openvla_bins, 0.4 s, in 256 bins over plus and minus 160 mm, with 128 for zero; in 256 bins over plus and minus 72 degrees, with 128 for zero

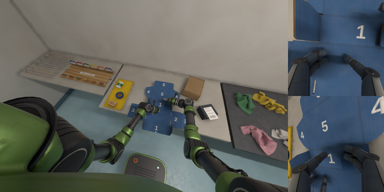R 212 53 991, -30 6 95, 87 42 25, 42, tips 0 -31 146, 12 29 146, -12 27 146. L 83 130 979, 3 15 99, 97 22 -6, 42, tips 0 30 145, 12 -30 147, -12 -29 146. Base. Head 15 55. Camera 1698, 0 -57 -82

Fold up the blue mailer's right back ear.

134 125 111 128 127 129 84 128 128 128 128 128 128 128 129 128 128 128 128 128 128 128 110 128 128 128 128 128 128 128 128 128 128 128 128 128 128
